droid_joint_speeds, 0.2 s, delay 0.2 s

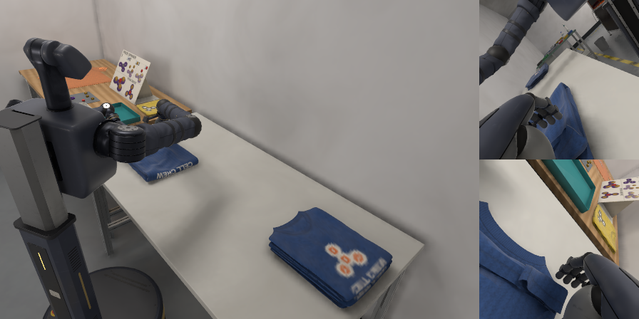R joints 78 12 -88 66 67 -53 -4, 656 21 59, 15 -22 -97, 53 84 -11, 62, tips 15 9 124, 22 85 125, 4 86 125, -13 86 121, -28 88 109. L joints 38 31 -32 83 104 -99 -86, 463 132 58, -12 -37 -92, 47 80 -38, 62, tips 15 -8 124, 21 -85 125, 4 -85 125, -12 -86 121, -28 -88 110. Torso joints 662. Base. Camera -661 -847 876, 81 27 -52, 35 -94 5

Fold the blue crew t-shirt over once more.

[-0.04, 0.12, 0.00, 0.17, -0.01, 0.18, 0.10, 0.29, 0.000, -0.006, 0.000, 0.000, 0.000, 0.000, 0.000, 0.007, 0.000, 0.000, 0.005, 0.000, 0.000, 0.005, -0.003, 0.08, 0.01, -0.11, 0.18, -0.23, 0.07, 0.32, 0.23, 0.000, 0.009, 0.000, 0.000, -0.007, 0.000, 0.000, -0.015, 0.000, 0.000, -0.015, 0.000, -0.001, -0.012, -0.005, -0.004, 0.000, 0.000, 0.00]
